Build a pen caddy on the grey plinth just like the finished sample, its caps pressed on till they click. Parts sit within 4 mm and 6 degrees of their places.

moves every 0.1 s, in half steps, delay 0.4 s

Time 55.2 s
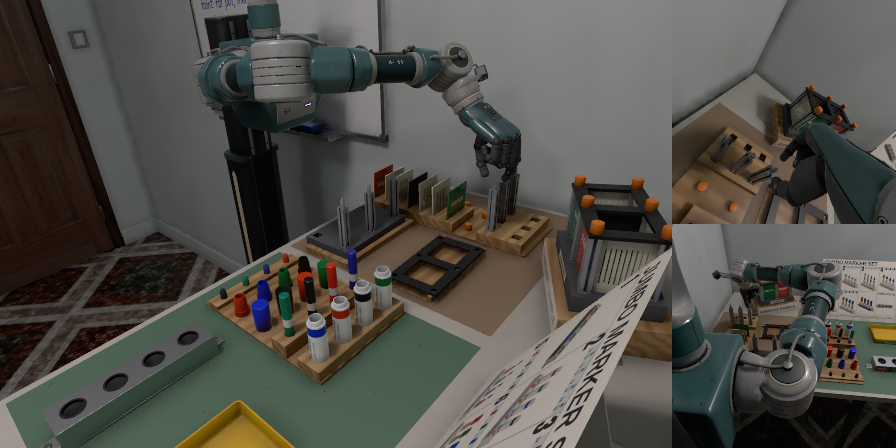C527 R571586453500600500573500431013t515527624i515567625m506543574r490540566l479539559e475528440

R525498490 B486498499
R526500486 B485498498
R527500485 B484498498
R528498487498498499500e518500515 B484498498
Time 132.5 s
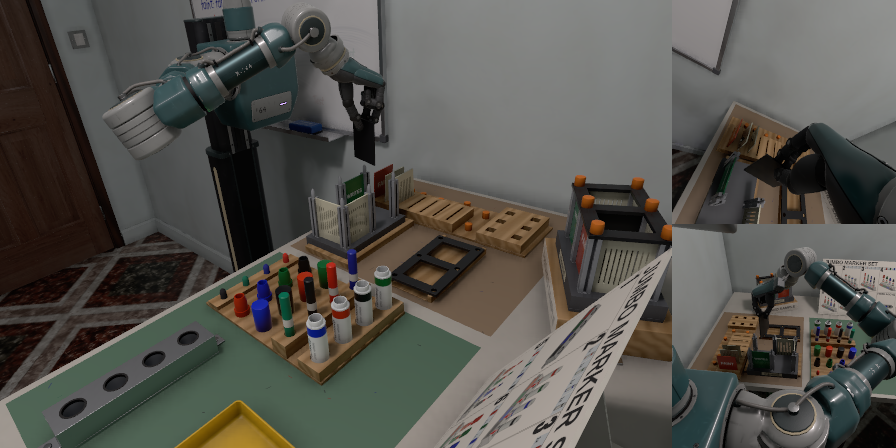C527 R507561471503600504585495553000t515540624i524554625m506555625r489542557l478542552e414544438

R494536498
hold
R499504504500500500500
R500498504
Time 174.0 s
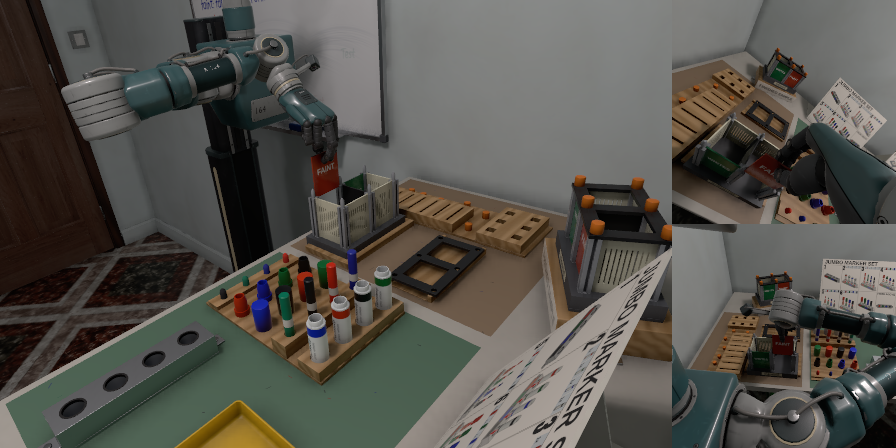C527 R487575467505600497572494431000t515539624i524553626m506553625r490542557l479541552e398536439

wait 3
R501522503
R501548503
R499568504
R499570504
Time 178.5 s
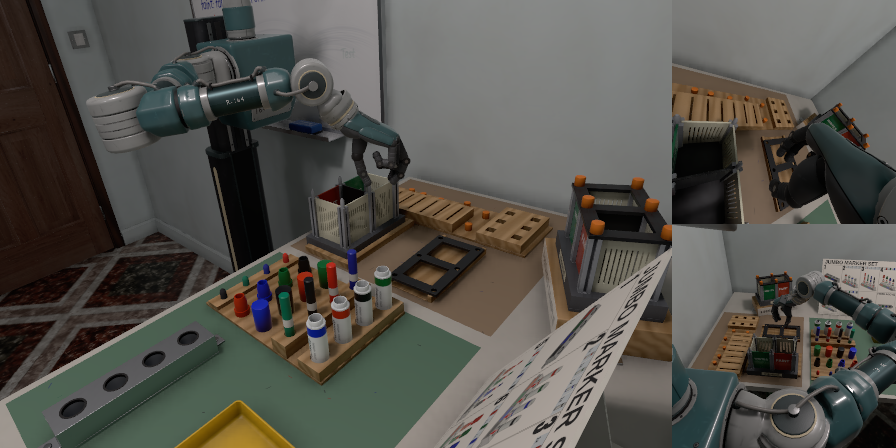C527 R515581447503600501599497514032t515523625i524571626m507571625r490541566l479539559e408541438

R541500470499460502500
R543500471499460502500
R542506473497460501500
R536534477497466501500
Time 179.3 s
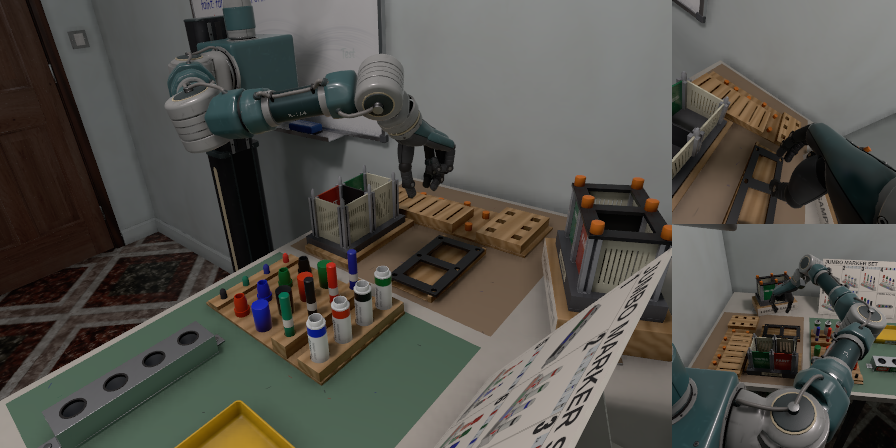C527 R532582434501600501576499565032t515523625i524571626m507571625r490541566l479539559e440544443

R499564504e512530509
R500532504
R499512504500500500500
hold
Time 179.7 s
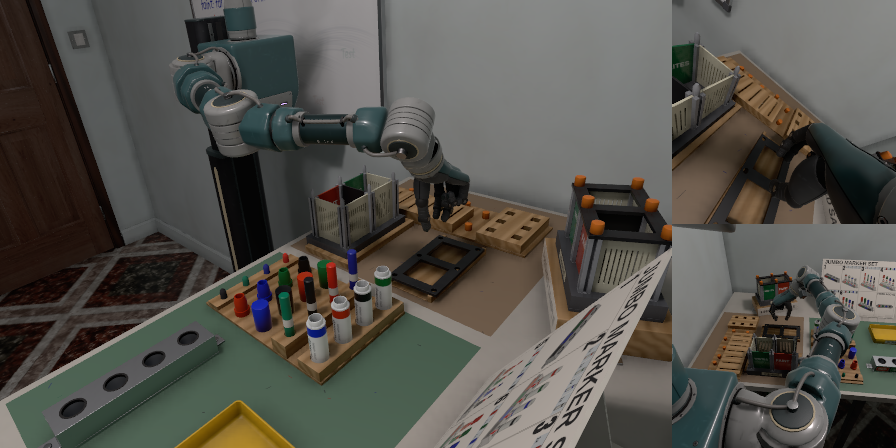C527 R536599431500600501567500574032t515523625i524571626m507571625r490541566l479539559e451550448

hold
hold
hold
R499496504
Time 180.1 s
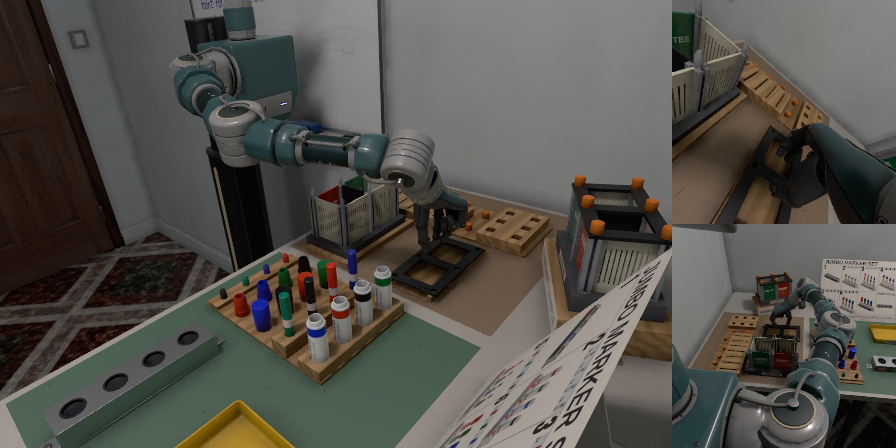C527 R536608431500600500567500574032t515523625i524571626m507571625r490541566l479539559e452554449

hold
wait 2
R499498504 B502501500
B507502501
B511503502
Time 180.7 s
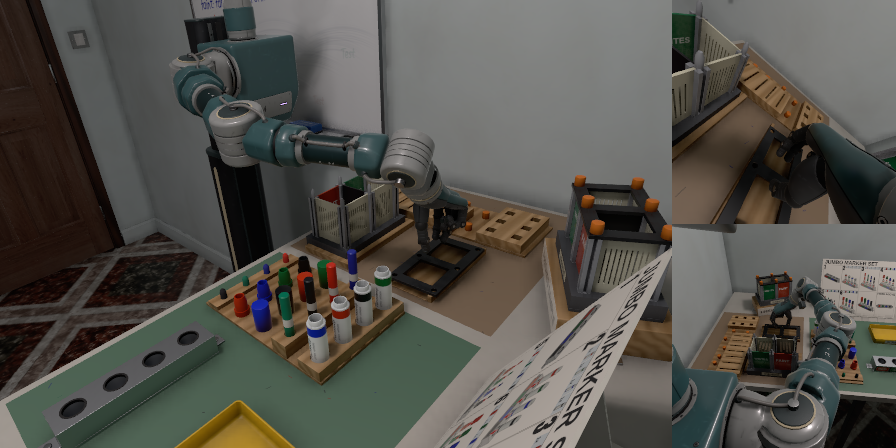C527 R536608431500600500567500574032t515523625i524571626m507571625r490541566l479539559e452554449

B509503502
hold
hold
hold
hold
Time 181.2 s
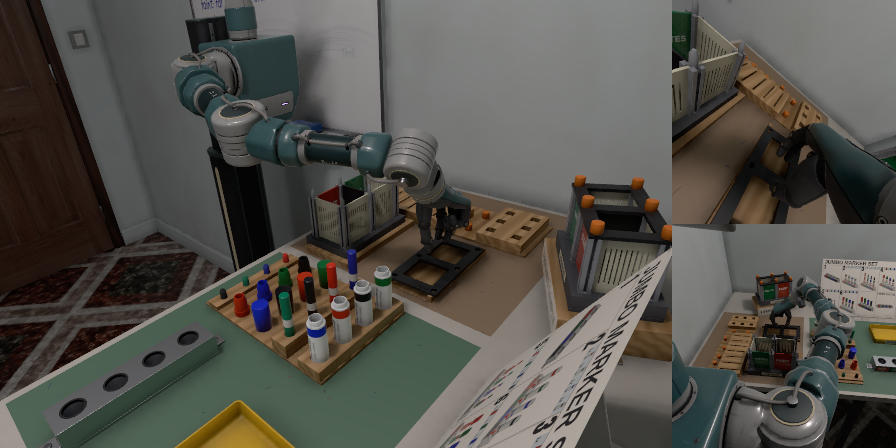C527 R538608430500600500567500574032t515523625i524571626m507571625r490541566l479539559e454554448

hold
hold
hold
hold
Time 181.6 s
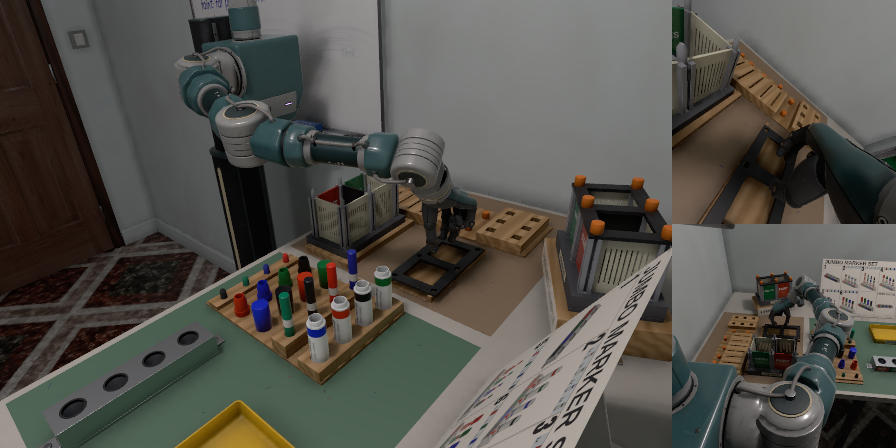C527 R540608430500600500567500575032t515523625i524571626m507571625r490541566l479539559e455554447

hold
hold
hold
R495514502
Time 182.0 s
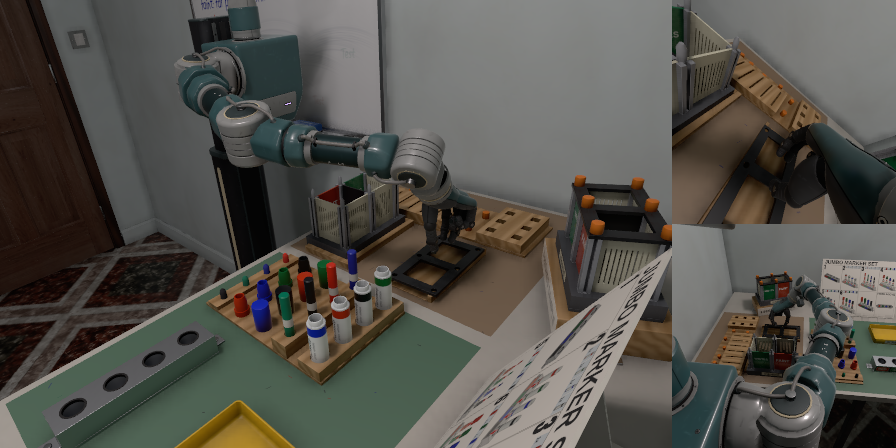C527 R540608430500600500567500575032t515523625i524571626m507571625r490541566l479539559e455554448

R492530499
R489540496
R492536499
R495530502
R497522503
R499512504
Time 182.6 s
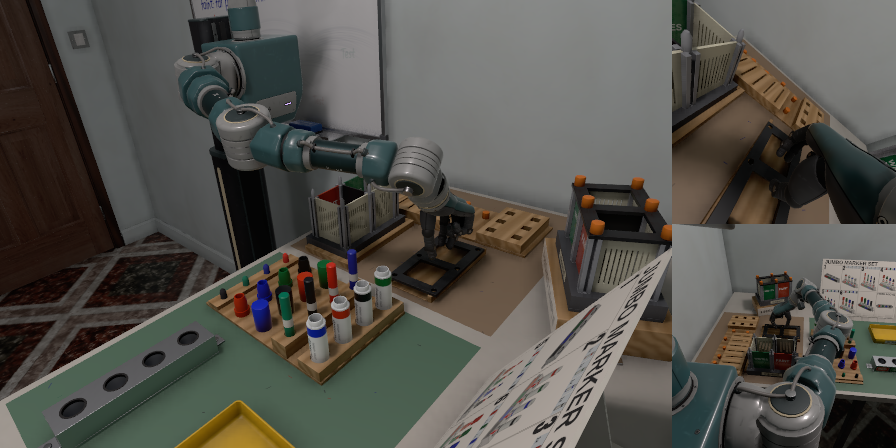C527 R539612429500600500567500575032t515523625i524571626m507571625r490541566l479539559e455555448

hold
hold
hold
Rt500506500i500494500m500495500
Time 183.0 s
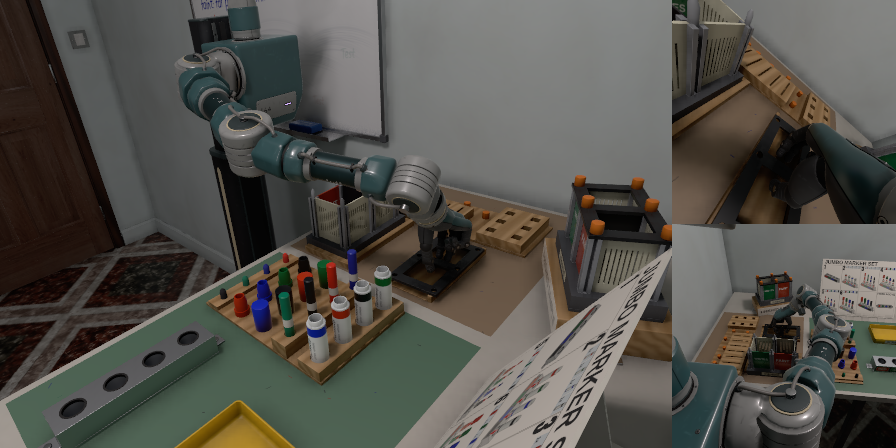C527 R538618429500600501567500575032t515523625i524571626m507571625r490541566l479539559e455559449

hold
Rt500505500i500493500m500495500
Rt500505500i500493500m500495500
Rt500504500i500493500m500495500
Rt499500500i499498500m500495500
Ri499499499m500494500
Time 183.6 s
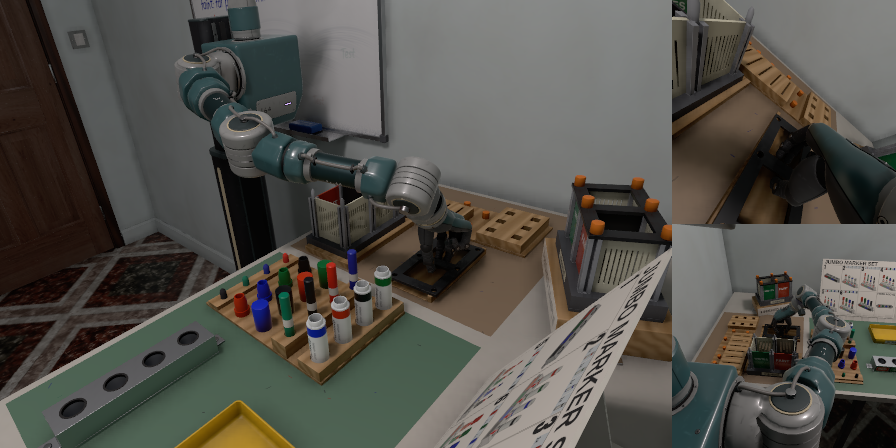C527 R538618429500600500567500575024t515527625i524566626m507567625r490541566l479539559e455559449

Rt500506498i499495498m500498499
Rt501512497i499493498m499498498r500500498l500500498
Rt501515496i499492498m499497497r500500497
R499490504t501513497l501500497
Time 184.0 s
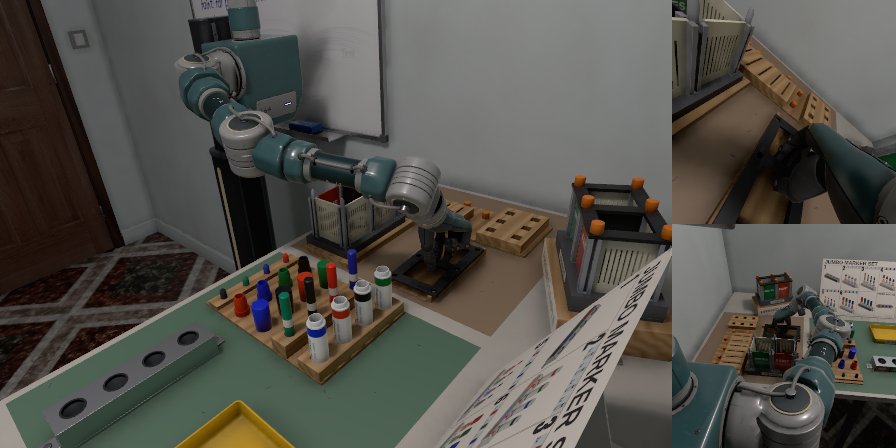C527 R538618429500600500567500575017t515529625i524561627m507562626r490541566l479539559e455559449

R499478504r500500497
R499456504t502512497r500500497l501501498
R499434504l501500498
R499412504498500499500r500500497l500500498
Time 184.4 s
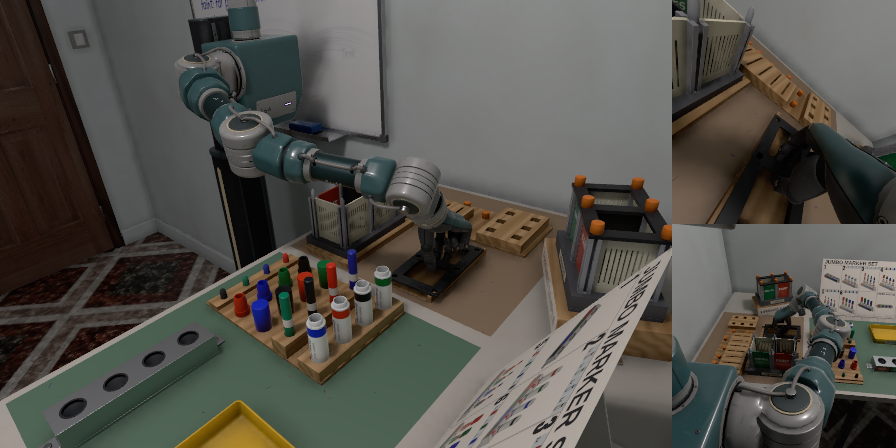C527 R538618429500600500567500575016t515530625i524560626m506561625r490540565l479539558e455559449

R499396504e498446489
R491390512m500496499r500501497l500500498
R480392525
R460414545
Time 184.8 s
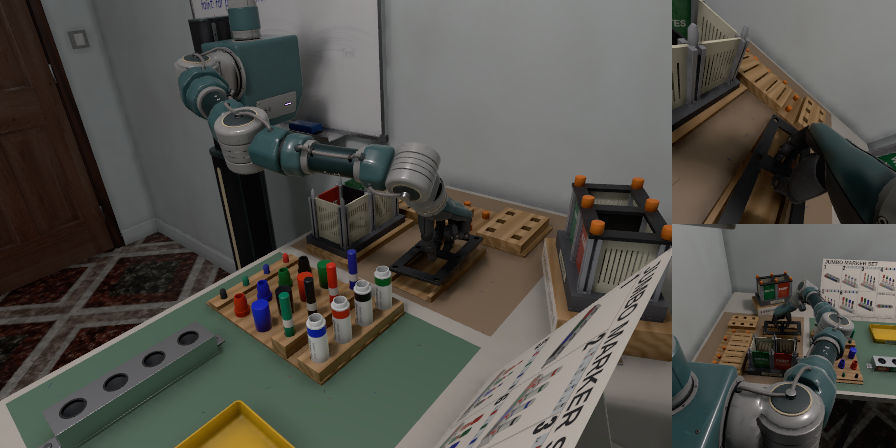C527 R538611429500600500567500574015t514530625i524560626m506561625r490540561l479540555e453556447

R441444566500502500500t503512497r500501498l500501499e413484470
R428470580
R421482586502502501500
R422488588r500502499l500501499
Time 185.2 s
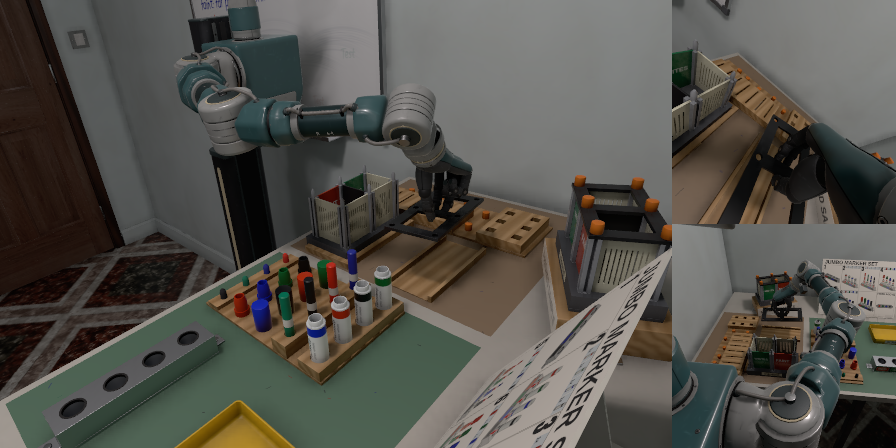C527 R536589431500600500567500575015t514530625i524560626m506561625r490541558l479540553e449546444

R422488588502502501500e414498491
R425490587e420496496
R425496585e430496499
R440512569
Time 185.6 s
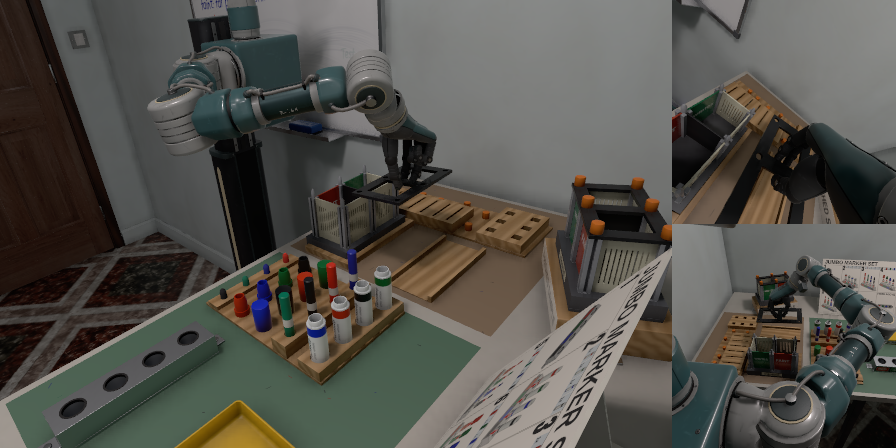C527 R522581445500600499568500574015t515530625i524560626m506561625r490542556l478540552e429544438

R462532544
R484534520
hold
hold
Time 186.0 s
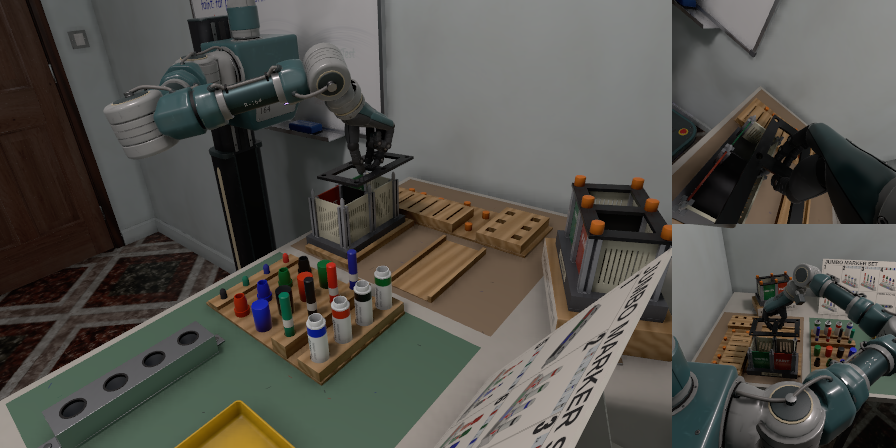C527 R507579462500600499568500573015t515530625i524560626m506561625r490543556l478541551e413543436

hold
hold
R499500504500502500500
hold
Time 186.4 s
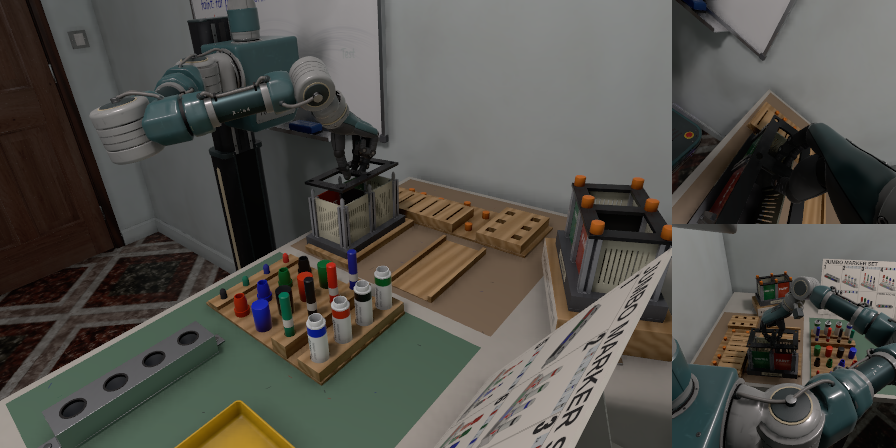C527 R502584467500600500568500573015t515530625i524560626m506561625r490543556l478541551e408545437

hold
R501498503
hold
hold
hold
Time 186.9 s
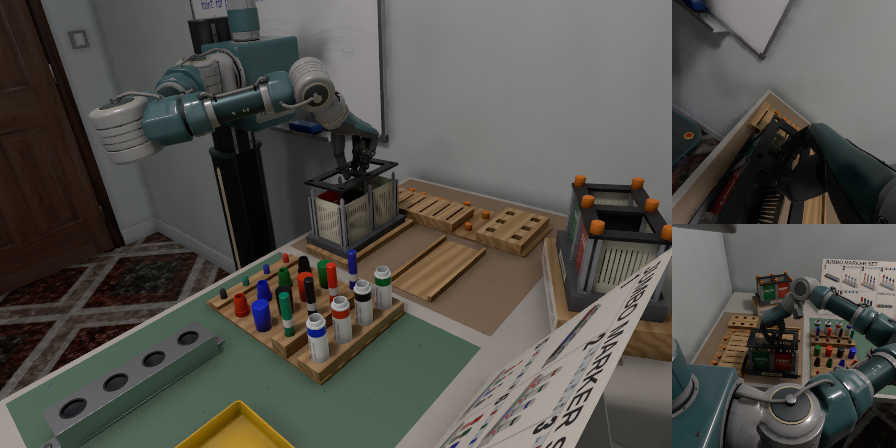C527 R501584467500600500569500573015t515530625i524560626m506561625r490543556l478541551e407545437

R501506503502502501500
R503512503504502501500
R503516503504502501500
R503514503
R500514504
R499512504i498491497
R499508504500502500500
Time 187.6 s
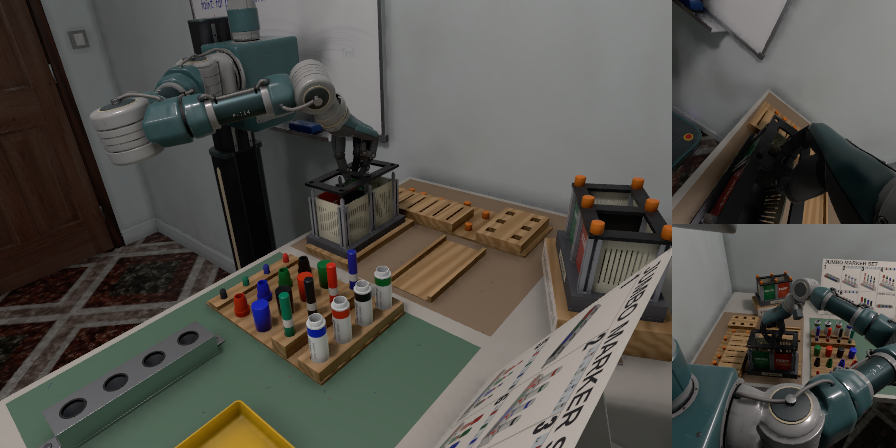C527 R502586467499600502570499572015t515530625i524560626m506561625r490543556l478541551e408546437

hold
hold
hold
hold
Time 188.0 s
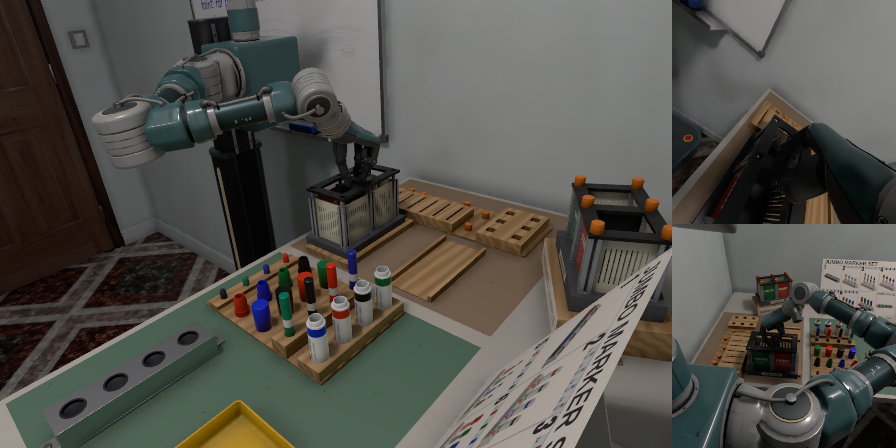C527 R502589468499600502570499572015t515530625i524560626m506561625r490543556l478541551e408548437

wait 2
R501504503
R501510503
R501514503
R499514504
R499508504
hold
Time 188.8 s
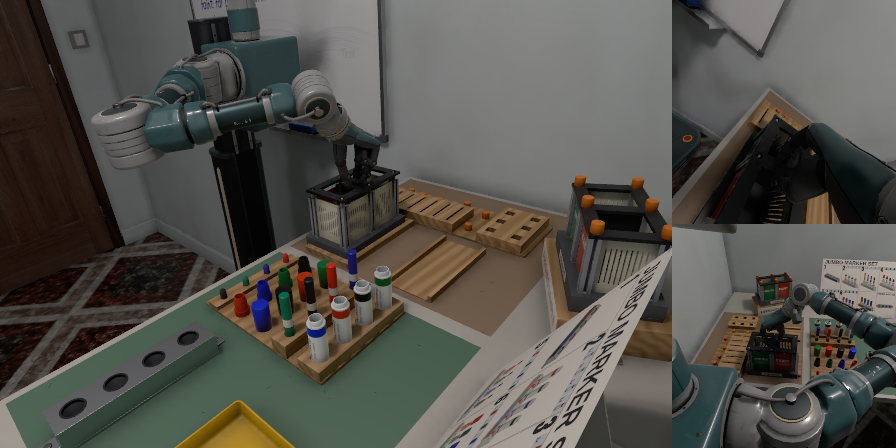C527 R502589468499600502570499571015t515530625i523560626m506561625r490543556l478541551e407548437

hold
Rt501506499i499495499m500498500
Rt499500500i500499500m500499500
R501496503t500499500i500501500m500501500
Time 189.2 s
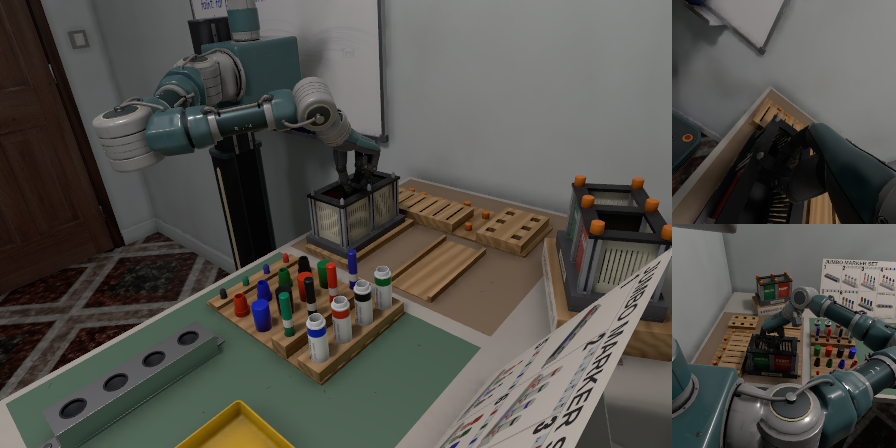C527 R502592468499600503570499571015t515530625i523560626m506561625r490543556l478541551e407549437

R501496503t500499500i500502500m500502500
R499494502t501499500i500503500m500503500
R499490504t501498500i500503500m500503500
R499468504t500497500i500504500m500504500
R507448505t500499499i500504499r500499502l501498503e511476498
R539444504500502500500r500498506l501498505
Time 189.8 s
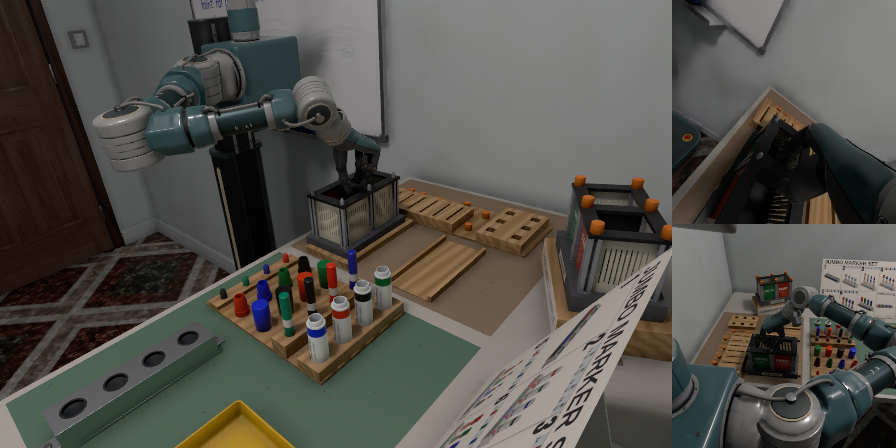C527 R502592468499600503570499571019t515528625i524562626m506562626r490543556l478541551e407549437

R573458506500504500500r500498504
R600480507500504500500r500498506
R610494507498506499500t499501500r500499505l500500502
R612502508498508499500i500499500
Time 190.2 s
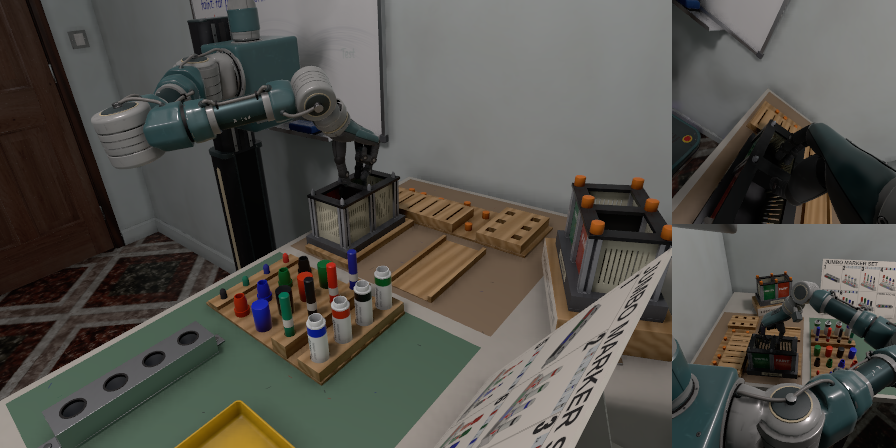C527 R502586468499600503571499571025t515526625i524566626m506567626r490543556l478541551e408546437

R612502508496508499500l500500502e601494521
R612504508496506499500r500500501e605492528
R612504508496506499500l500500502e600494535
R614506509499508497500e604494543
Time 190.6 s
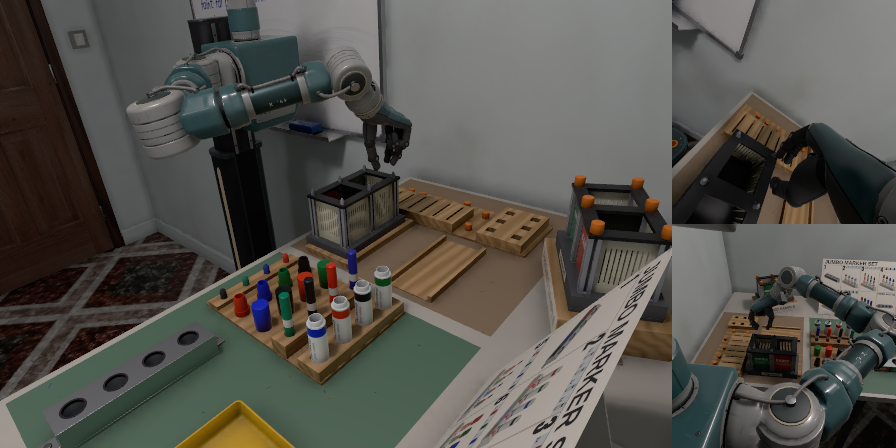C527 R518581468499600503572499569026t515526624i524567625m506567626r490540563l479539556e426544437

R615504507499508497500l501500501
R613506506496506499500
R609514506496506499500
R592542506497506497500
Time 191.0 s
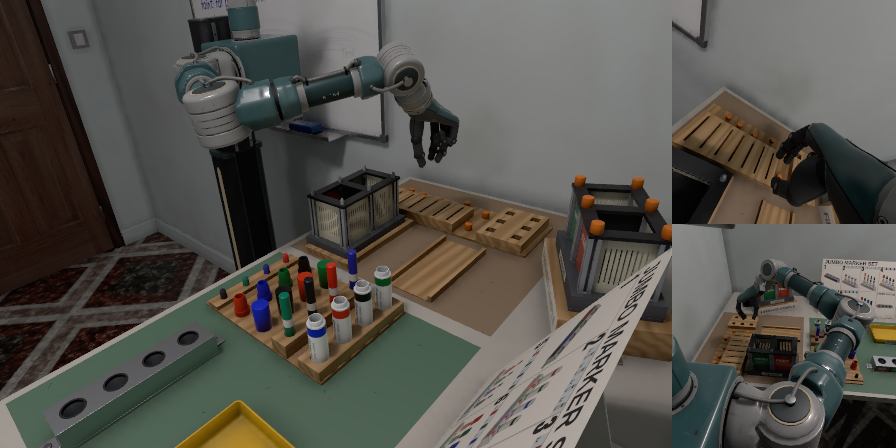C527 R544581470499600501576500565025t515527624i524566625m506567626r490540566l478539558e448543443

R567574504
R536598501498504499500
R513604500
R499590502e508540514
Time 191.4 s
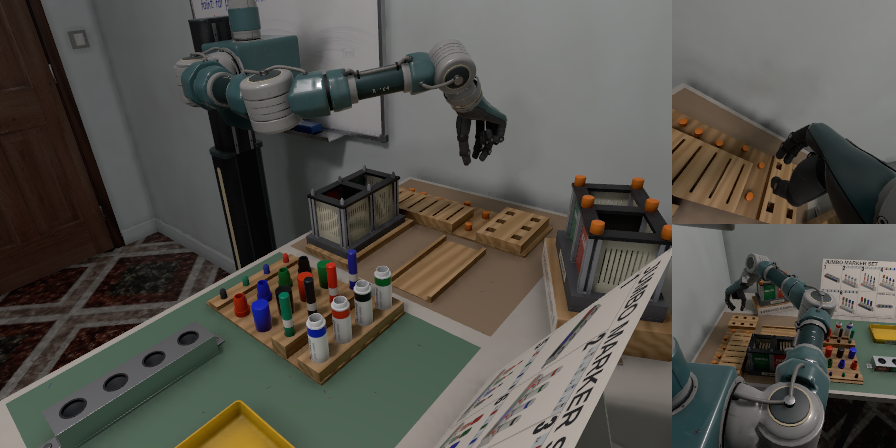C527 R564583471499600501578500562025t515527624i524566625m506567626r490540566l479539559e469542456

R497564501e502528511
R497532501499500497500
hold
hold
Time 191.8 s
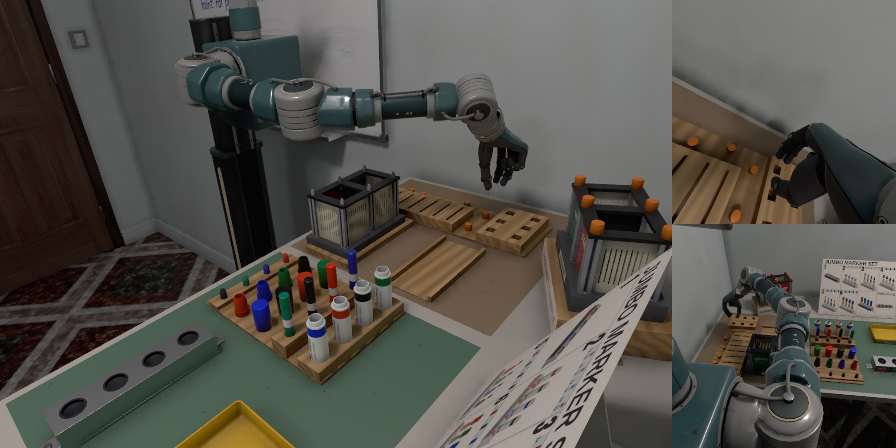C527 R577601471499600500580501560025t515527624i524566625m506567626r490540566l479539559e478551466

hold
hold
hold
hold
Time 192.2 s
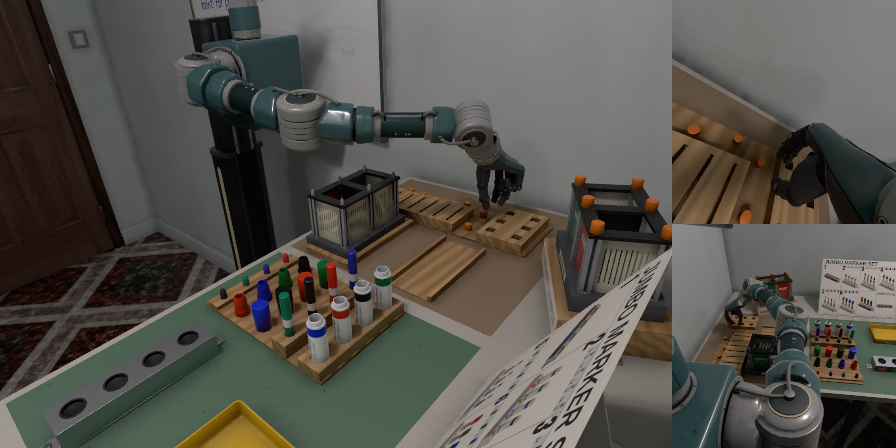C527 R576610471500600500580500560025t515527624i524566625m506567626r490540566l479539559e478555467

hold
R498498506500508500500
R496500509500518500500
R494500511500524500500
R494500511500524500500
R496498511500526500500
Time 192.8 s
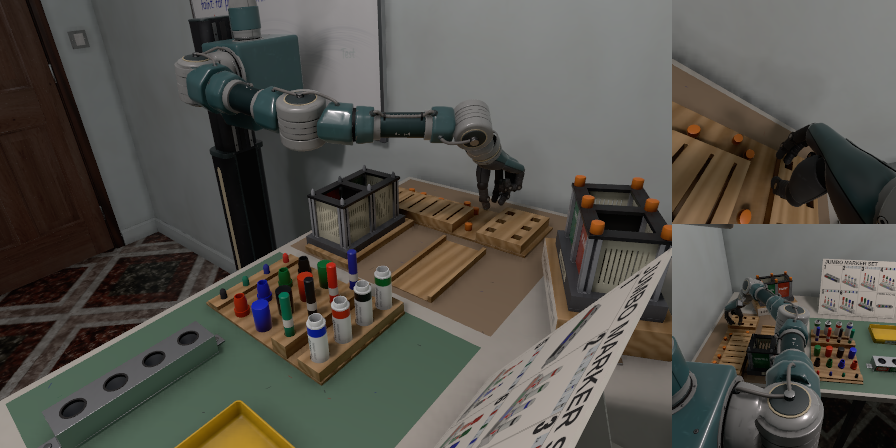C527 R576610471500600500581500559025t515527624i524566625m506567626r490540566l479539559e478554467

R496500511500526500500
R496500511500526500500
R494502511500526500500
R494500511500526500500e491484490
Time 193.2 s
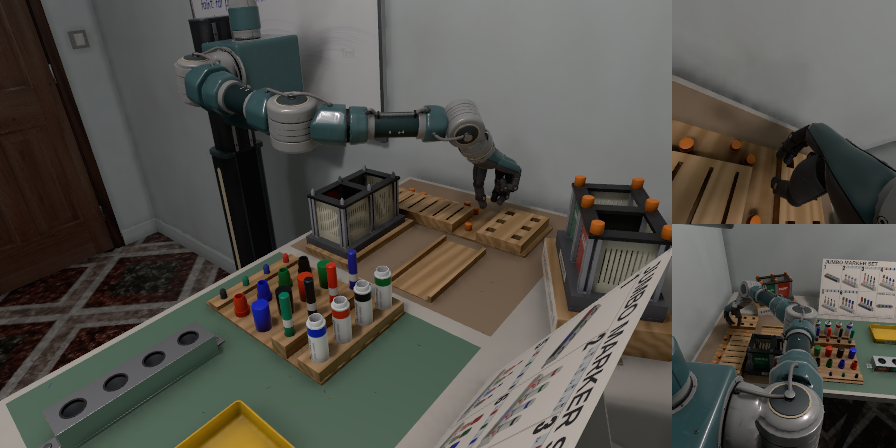C527 R576610473500600500589500545025t515527624i524566625m506567626r490540566l479539559e474554462

R494500511500526500500e495478492
R496498511500526500500
R496500511500526500500
R496500511500526500500
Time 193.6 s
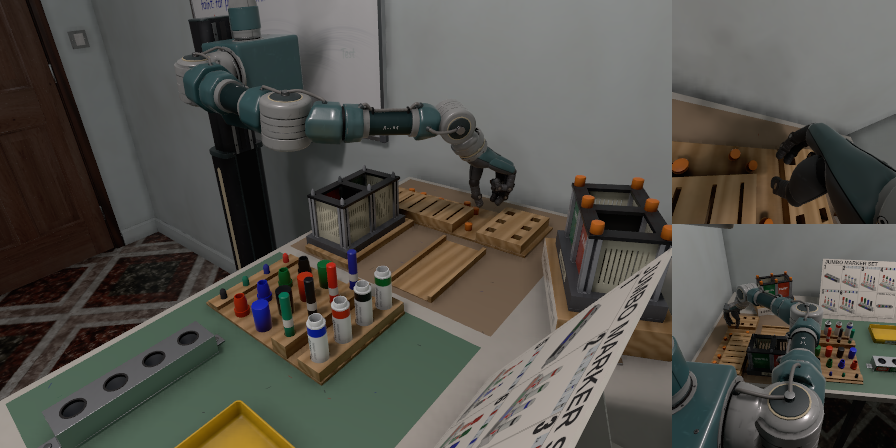C527 R575610474500600500596500528025t515527624i524566625m506567626r490540566l479539559e471552459

R496500511500526500500
R496500511500526500500
R496500511500526500500
R494502511500526500500
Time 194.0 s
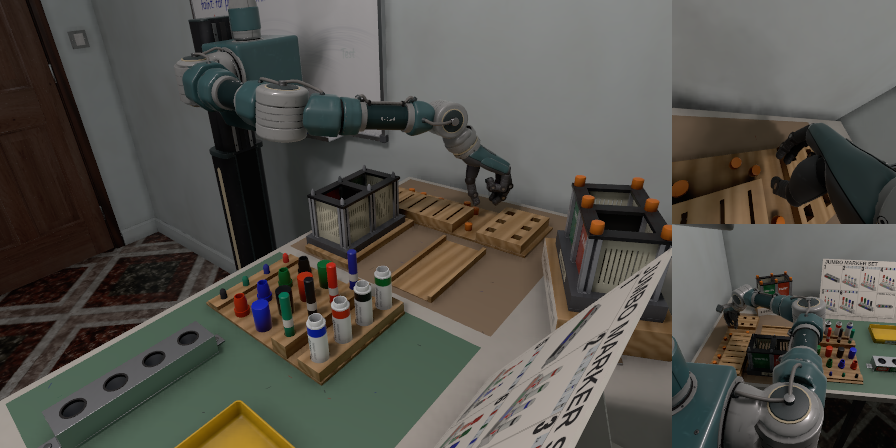C527 R574610476500600500600500509025t515527624i524566625m506567626r490540566l479539559e470548457

R496500511500526500500
R496500511500526500500
R496500511500526500500e510492508
R494500511500526500500e511490511
